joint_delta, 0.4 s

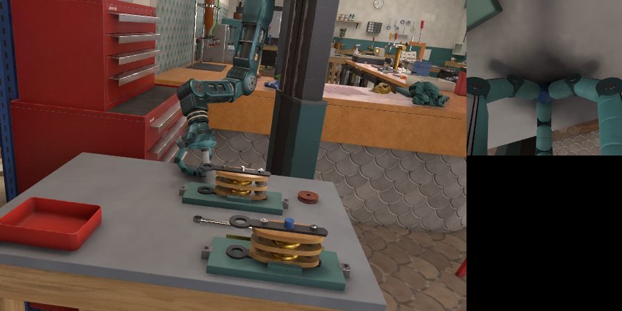R joints -39 6 87 37 -77 112, 323 282 851, 0 0 -100, 25 -97 0, 12, tips 0 -15 135, 13 7 136, -12 7 136. Torso joints 801. Base. Camera 544 1287 1277, -29 -90 -33, -96 28 10

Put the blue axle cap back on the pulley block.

R493505549497450525488t500513490i481489483m519489482 B500500500
